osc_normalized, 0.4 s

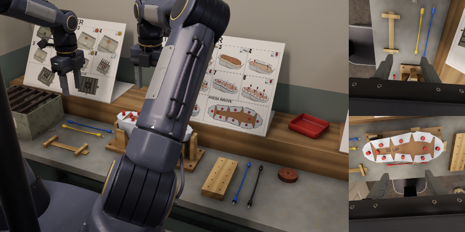R 498 -1 257, 0 0 -100, 1 -100 0, 71. L 485 289 200, 0 0 -100, 100 1 0, 54. Base. Camera -352 -447 689, 80 35 -49, 40 -91 1

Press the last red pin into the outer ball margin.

[-0.002, 0.020, 0.039, 0.000, 0.000, 0.000, -1.00, 0.000, 0.000, 0.000, 0.000, 0.000, 0.000, 0.01, 0.000, 0.000, 0.000]
